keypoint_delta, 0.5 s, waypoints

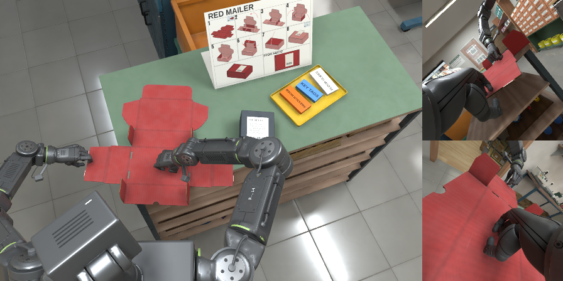R -127 1248 494, 3 100 -1, -98 3 21, 4, tips 15 27 89, 15 52 89, 5 36 61, -8 34 54, -18 33 49. L -415 1253 522, 50 87 7, -86 50 -12, 9, tips 15 -24 91, 15 -55 92, 5 -36 62, -8 -34 56, -17 -33 50. Base. Camera 1246, 2 90 44, 100 -2 0

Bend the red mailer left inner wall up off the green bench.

R501505500508499498499500499t500497502i499505504m500500502r500501501l500500500 L501499502496502499504498500t500500500i500500500m500500500l500500500 B500500500
